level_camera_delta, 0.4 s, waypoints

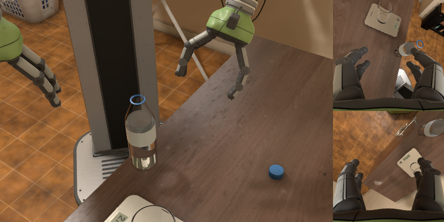R -279 461 558, 0 100 0, 99 0 16, 126, tips 18 -74 147, 18 74 147, -18 74 147, -18 -74 147. L 62 546 700, -42 77 -48, -90 -27 34, 96, tips 18 58 147, 18 -54 147, -18 -54 147, -18 54 147. Camera 770, -3 67 75, 100 4 0

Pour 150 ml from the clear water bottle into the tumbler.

R500500500500500500500 L479520515482508506503t500500499i500497499m500497499r500503499
